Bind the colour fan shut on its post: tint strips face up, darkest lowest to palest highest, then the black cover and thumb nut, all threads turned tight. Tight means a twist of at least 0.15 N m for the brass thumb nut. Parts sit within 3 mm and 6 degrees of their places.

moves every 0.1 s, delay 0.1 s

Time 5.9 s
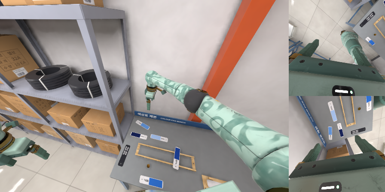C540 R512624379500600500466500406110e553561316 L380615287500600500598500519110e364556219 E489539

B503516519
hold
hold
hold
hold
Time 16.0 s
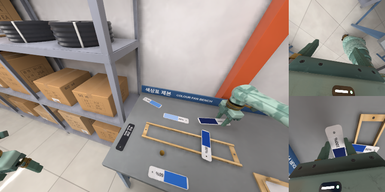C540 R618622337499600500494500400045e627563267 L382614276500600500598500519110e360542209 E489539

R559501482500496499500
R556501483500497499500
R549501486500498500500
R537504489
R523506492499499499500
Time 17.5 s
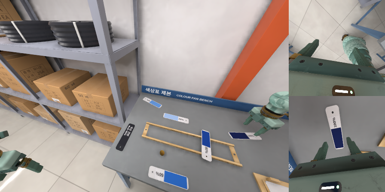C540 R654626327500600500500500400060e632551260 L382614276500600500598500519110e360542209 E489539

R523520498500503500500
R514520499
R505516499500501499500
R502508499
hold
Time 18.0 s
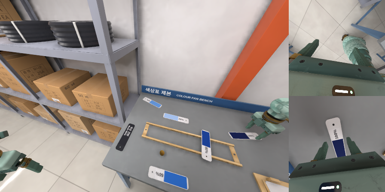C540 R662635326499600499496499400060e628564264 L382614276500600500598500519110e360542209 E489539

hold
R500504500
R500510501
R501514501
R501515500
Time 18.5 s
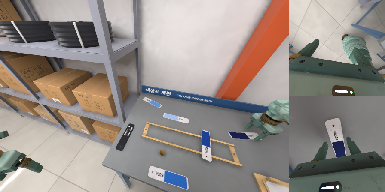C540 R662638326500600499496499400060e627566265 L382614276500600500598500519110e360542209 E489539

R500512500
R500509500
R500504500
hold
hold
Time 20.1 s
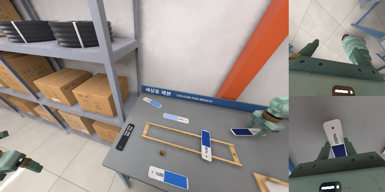C540 R658630326501600500498500400045e629561262 L382614276500600500598500519110e360542209 E489539

R472485501500498501500
R479492500
R489497500
hold
hold
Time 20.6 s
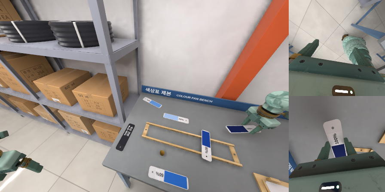C540 R648624327500600500501500400045e632543261 L382614276500600500598500519110e360542209 E489539

hold
B500501499
B498505490
B494514475
B491524458
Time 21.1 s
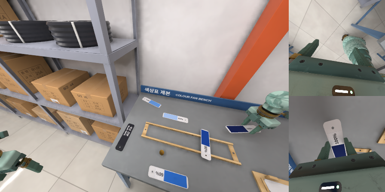C540 R648625327500600500501500400045e632543263 L381614275500600500598500519110e361542207 E489539

R498497498 B489532445
B487536438
B487537436
B488534440
B490528450
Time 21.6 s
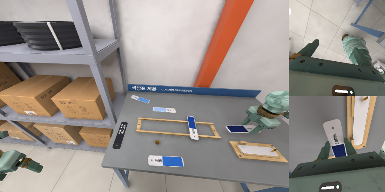C539 R648624327500600500501500400045e633542266 L382614276500600500598500519110e362543207 E489539

B493519465
B496510483
hold
hold
hold
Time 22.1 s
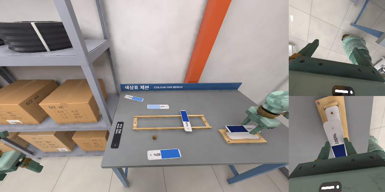C540 R648624327500600500501500400045e632542261 L382614276500600500598500519110e360543209 E489539

hold
R505503499
R511507498
R515511498
R515511498500499499500
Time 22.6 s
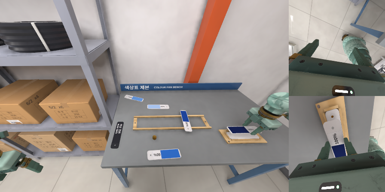C540 R651626326500600500501500400045e632549260 L382614276500600500598500519110e360542209 E489539

R512511498
R509509498
R505506499500500500500
hold
hold
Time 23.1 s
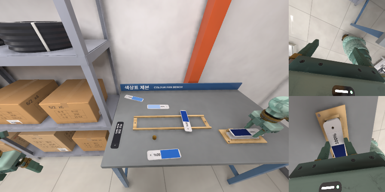C540 R656631325500600500502500400045e631558260 L382614276500600500598500519110e360542209 E489539

hold
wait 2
R500501500
R501502500
R501503499
R500504499
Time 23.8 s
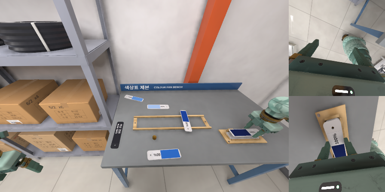C540 R656632326500600500502500400045e631559260 L382614276500600500598500519110e360542209 E489539

R500505500
R500504500
R500504500
R500505500
R500504500
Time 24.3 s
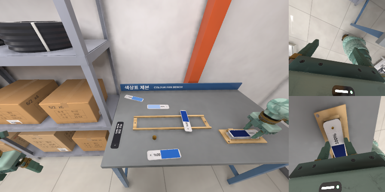C540 R656634325500600500502500400045e630561261 L382614276500600500598500519110e360542209 E489539

R500502500
R500502499
R500502499
R500502500
R500503500
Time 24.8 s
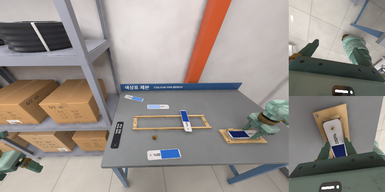C540 R656636325500600500502500400045e630562261 L382614276500600500598500519110e360542209 E489539

R499504500
R499504500
R500504500
R500505500
R500503500500501500500
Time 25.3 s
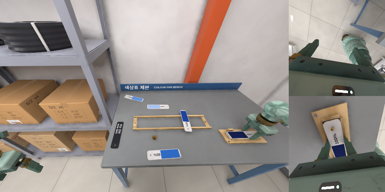C540 R656638326500600500502500400045e629564261 L382614276500600500598500519110e360542209 E489539

hold
hold
R500501500500500500515
hold
hold
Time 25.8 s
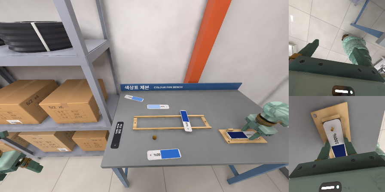C540 R656639326500600500501500400052e629565262 L382614276500600500598500519110e360542209 E489539

hold
R500495500
R500486500
R495476501500501500500
R485467504500503500500
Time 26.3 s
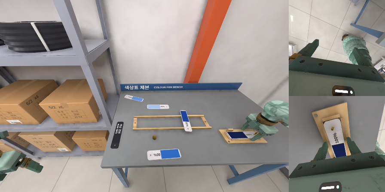C540 R656637326500600500501500400060e629563261 L382614276500600500598500519110e360542208 E489539

R472468508500509500500
R460475511500519501500
R454484513500526501500
R454491513500529500500
R454496514500530500500
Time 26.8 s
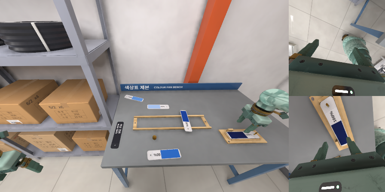C540 R640623331500600500475500403060e632550261 L382614276500600500598500519110e360542209 E489539

R454498514500530501500
R455499514500530501500
R455500513500530500500
R455500513500530500500
R455500514500530500500
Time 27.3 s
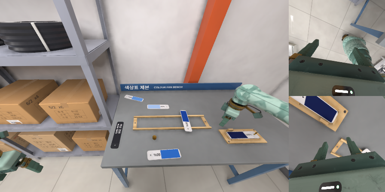C540 R615622338500600500427500432060e627562267 L382614276500600500598500519110e360542209 E489539

R455500514500530501500
R455500513500530501500
R455501513500530500500
R454502513500531500500
R455505513500526500500
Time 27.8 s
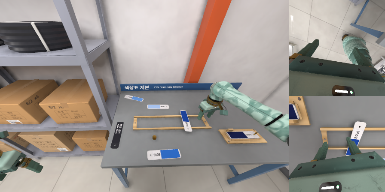C540 R590622346500600500402500482060e618571280 L382614276500600500598500519110e360542209 E489539

R457509512501519500500
R466513509501511500500
R482516505500504501500e484514506
R494513502500501501500
R499506500
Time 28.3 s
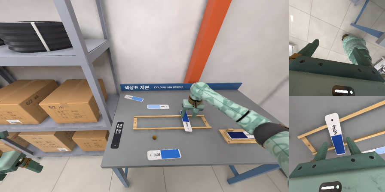C540 R571628352500600500401500512060e606578289 L382615276500600500598500519110e361542209 E489539

hold
hold
hold
hold
R501499499
hold
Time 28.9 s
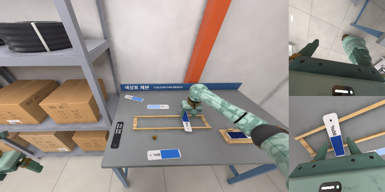C540 R571630352500600500401500513060e605579289 L382615276500600500598500519110e360543209 E489539

hold
hold
R500506499
R501512498
R502517498
R502519498
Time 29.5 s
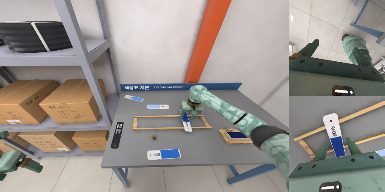C540 R571632352500600500401500513060e605580288 L382615276500600500598500519110e360543209 E489539

R501516499
R500512499
R500506499
hold
hold
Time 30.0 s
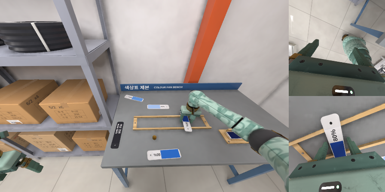C540 R571640351500600500401500513060e604583287 L382615276500600500598500519110e360543209 E489539

R500499500500500500477
hold
hold
hold
R500498500
R500491500
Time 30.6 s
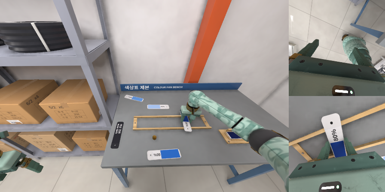C540 R571640351500600500401500513045e604583287 L382615276500600500598500519110e360543209 E489539

R502481499500500500490
R511471496500498500500
R521466493500494500500
R533471490500485500500
R542479487499477500500
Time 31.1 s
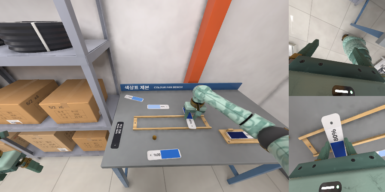C540 R576628350500600500400500508045e610577286 L382615276500600500598500519110e360543209 E489539

R545488486499472500500
R545494487500471500500e521489477
R544497487500471500500
R543499486500470499500
R543499486500470499500
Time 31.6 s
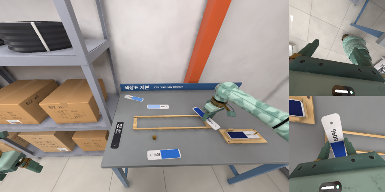C540 R599622342500600500409500459045e622568274 L382614276500600500598500519110e360542208 E489539

R543500487500470500500
R544500487500470500500
R544500486500470500500
R543500486500470500500
R544500486500470499500
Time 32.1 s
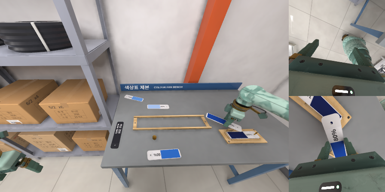C540 R623622335500600500445500416045e630557263 L382614276500600500598500519110e360542208 E489539

R544502486500470499500
R543505486500471500500
R541510487500478500500
R538514489500485499500
R524518493500492500500e499526497
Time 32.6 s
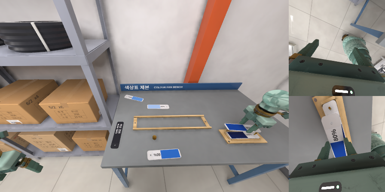C540 R647624327500600500494500400045e632544261 L382614276500600500598500519110e360542209 E489539

R510517497500497500500e498528498
R502511499e498516498
hold
hold
hold
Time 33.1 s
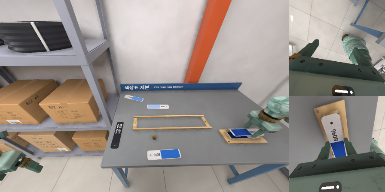C540 R653631325500600500501500400045e632554260 L382614276500600500598500519110e360542208 E489539

hold
hold
R499500500
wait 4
R500500500500499500500
R500502500
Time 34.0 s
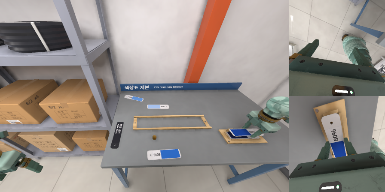C540 R653631325500600500501500400045e632554260 L382614276500600500598500519110e360542209 E489539

R500504500
R500504500
R500505499
R500505499
R500505500
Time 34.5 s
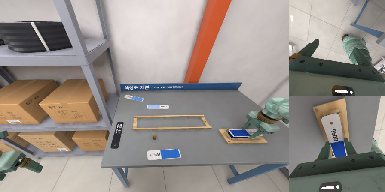C540 R653633325500600500502500400045e631556260 L382614276500600500598500519110e360542209 E489539

R500504500
R500503500
R500502500
R500502500
R500502500
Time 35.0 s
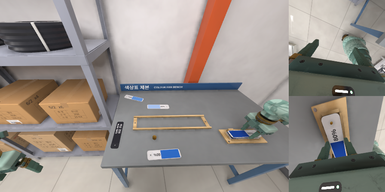C540 R653635326500600500502500400045e631559260 L382614276500600500598500519110e360542208 E489539

R500502500
R500502500
R500503500
R500504500
R499504500500501500500
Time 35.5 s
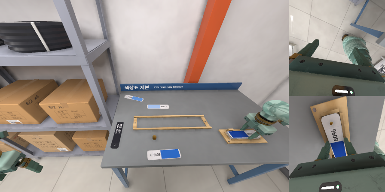C540 R653637326500600500502500400045e630560260 L382614276500600500598500519110e360542209 E489539

hold
R500500500
hold
hold
R500500500500500500515
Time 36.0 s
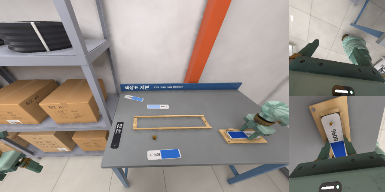C540 R653638326500600500501500400045e630561261 L382614276500600500598500519110e360542209 E489539

hold
hold
hold
hold
Re501491502
Re502485504
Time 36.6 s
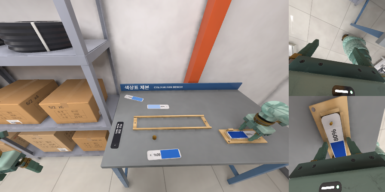C540 R653638326500600500501500400060e630562261 L382614276500600500598500519110e360542209 E489539

Re502486505
hold
R500499500e500491502
Re500490504
R500497500
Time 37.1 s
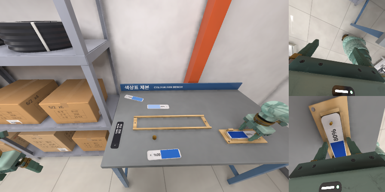C540 R653639326500600500501500400060e630556263 L382614276500600500598500519110e360542208 E489539

R500489500
R497479499
R485470497500498500500
R471467494500493500500
R459474492500484500500
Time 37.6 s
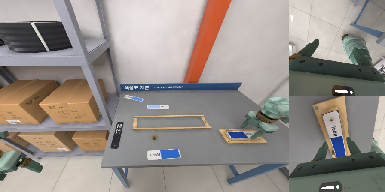C540 R650630325500600500502500400060e632547261 L382615276500600500598500519110e360543209 E489539

R452484491500476501500
R454492491500471501500
R459496492500469501500e501495494
R460498492499469501500e501501496
R460499493499469501500e500503501
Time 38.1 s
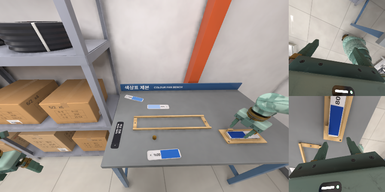C540 R627622321501600501545500411060e633534257 L382615276500600500598500519110e360543209 E489539

R460500493500469500500
R461500493500469500500
R461500492500469501500
R461500493500470501500
R462500493500470500500
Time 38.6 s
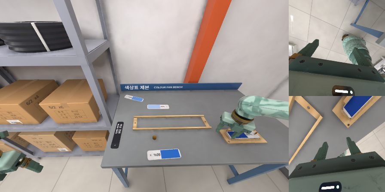C540 R605622317500600500588500452060e633536258 L382614276500600500598500519110e360543209 E489539

R461500493500469500500
R461499493500469501500
R461499493500469501500
R461500493500470500500
R461500493500470500500
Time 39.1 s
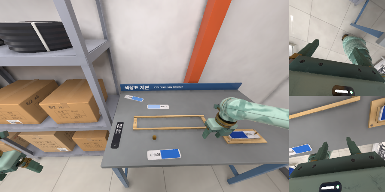C540 R584622314500600500600500509060e632548263 L382614276500600500598500519110e360543209 E489539

R461500494499470501500
R461500495499470500500
R461500496500469500500
R460500496500469500500
R461500495500470500500
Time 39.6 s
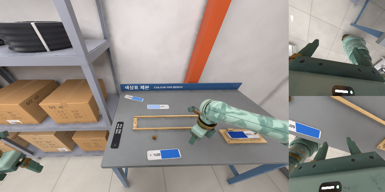C540 R562622311500600500578500563060e623567273 L382614276500600500598500519110e360543209 E489539

R461499494500470501500
R462500492500470501500
R461502490500469500500
R459504488500470500500
R457507488500472500500
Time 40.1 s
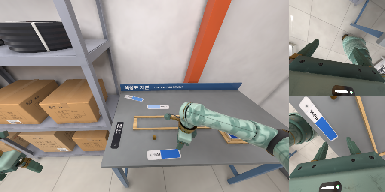C540 R541623308500600500529500596060e608580285 L382614276500600500598500519110e360543209 E489539

R458515489500479500500
R463522491500487501500e465528501
R479523494500494501500
R494519497
R500511499
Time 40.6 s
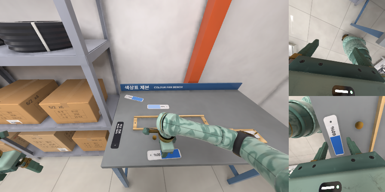C540 R521631303500600500495500600060e590592290 L382615276500600500598500519110e361542209 E489539

hold
hold
R501500500
R502505498
R502510497
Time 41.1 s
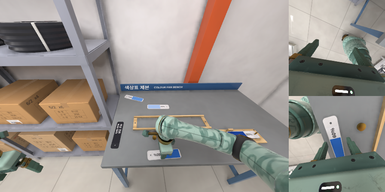C540 R521634303500600500495500600060e590594288 L382614276500600500598500519110e360542209 E489539

R502515497
R502517497500501500500
R501515497
R501510499
R500505500e499505494
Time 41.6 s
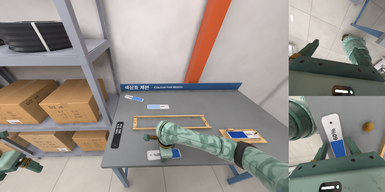C540 R522642301500600500496500600060e591598283 L382614276500600500598500519110e360542209 E489539

hold
hold
hold
R501500500500500500477
hold
